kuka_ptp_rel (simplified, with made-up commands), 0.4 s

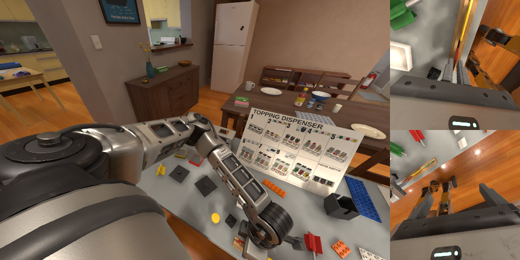R joints 104 79 -100 143 -85 90 -116, 270 -260 260, 0 0 -100, 0 -100 0, 110. L joints 70 16 -110 109 -118 74 26, 291 14 43, 0 0 -100, -96 -27 0, 10. Torso joints 476. Base. Head 45 38. Camera 101 61 582, 56 56 -61, 71 -71 0

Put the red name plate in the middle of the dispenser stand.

L: PTP_REL {A1 0.59, A2 0.17, A3 0.45, A4 0.78, A5 0.59, A6 0.59, A7 0.20}
L: GRIP(0.4)
